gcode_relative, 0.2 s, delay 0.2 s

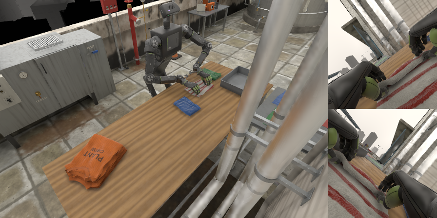R 506 -83 25, 59 11 -80, 78 16 60, 15, tips 15 32 124, 21 61 126, 4 62 126, -13 62 122, -28 64 110. L 503 77 32, 59 -13 -80, -78 14 -61, 17, tips 15 -30 125, 21 -61 125, 4 -62 125, -13 -62 121, -28 -64 110. Base. Camera 1288 -1254 1113, -54 49 -68, 70 71 -4

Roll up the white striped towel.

T1 G91 G1 X-2.2 Y-0.2 Z0.7 A0.0 B3.1 C0.0 S24.3
T1 M100 (thumb) 0.3 -2.2 -0.7
T1 M100 (index) 0.0 2.9 0.0
T1 M100 (middle) 0.0 2.0 0.0
T1 M100 (ring) 0.0 2.7 0.0
T1 M100 (little) 0.0 2.8 0.0
T2 G91 G1 X-2.5 Y0.0 Z0.2 A0.0 B3.1 C0.0 S20.1
T2 M100 (thumb) 0.0 1.9 -0.5
T2 M100 (index) 0.0 -2.9 0.0
T2 M100 (middle) 0.0 -2.9 -0.1
T2 M100 (ring) 0.0 -3.7 -0.5
T2 M100 (little) 0.0 -2.6 0.0
